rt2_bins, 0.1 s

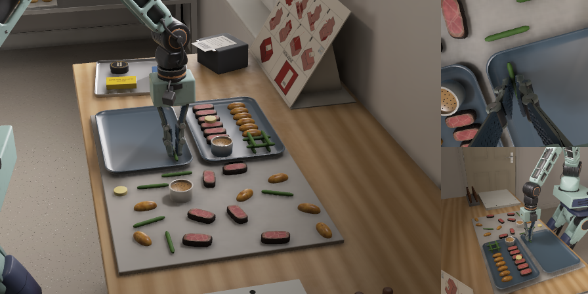R 428 313 42, 0 0 -100, -99 -15 0, 8. Base. Camera 410 -1186 894, 7 87 -50, 100 -8 0

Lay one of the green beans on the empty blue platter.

0 128 128 127 128 128 128 222 128 128 128
